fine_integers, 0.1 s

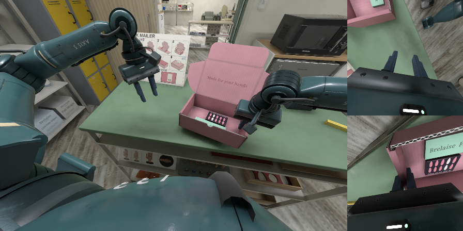R 460 -120 939, 26 -3 -97, 11 99 0, 9. L 401 241 1032, 0 -17 -99, -86 50 -8, 40. Base. Head 21 46. Camera 105 29 1285, 65 25 -71, 36 -93 0
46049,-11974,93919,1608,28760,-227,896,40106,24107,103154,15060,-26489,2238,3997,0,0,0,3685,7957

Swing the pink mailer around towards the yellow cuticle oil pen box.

46033,-11945,93973,1618,28742,-158,40,40107,24108,103170,15072,-26481,2239,3997,95,-350,23,3677,7957
